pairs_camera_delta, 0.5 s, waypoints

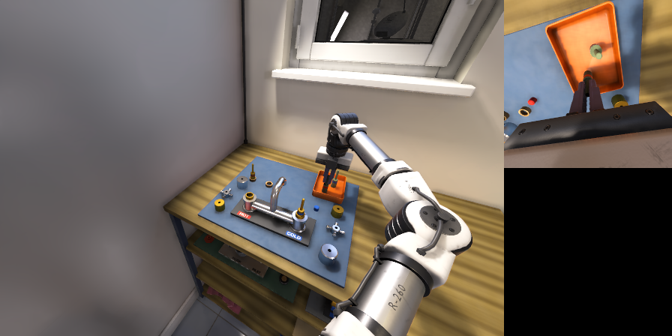R 288 45 720, 0 81 58, 87 29 -41, 7. Base. Camera 526, 0 -82 -58

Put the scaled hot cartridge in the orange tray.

position x=+0 y=+0 z=+0 rotation rx=-0.2 ry=-0.1 rz=+0.2 grip=+19 | base forward=+0 left=+0 turn_left=+0.0
